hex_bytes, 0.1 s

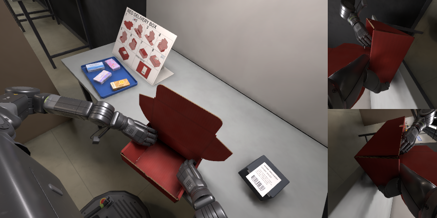R 177 611 180, 45 73 51, -75 1 66, 4, tips 13 37 123, 20 55 123, 5 56 125, -13 57 121, -27 57 109. L -6 605 327, 46 77 44, -74 5 67, 48, tips 15 -17 124, 21 -84 125, 4 -76 125, -12 -75 121, -27 -77 109. Base. Camera 635, 9 78 62, 99 -11 0

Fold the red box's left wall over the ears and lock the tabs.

800800800800800800FFF80080080080080080080080080080080080080080080080B7F77E073E82B7DB87C8007F08008008008007FF80C80280081680080181A800800800800
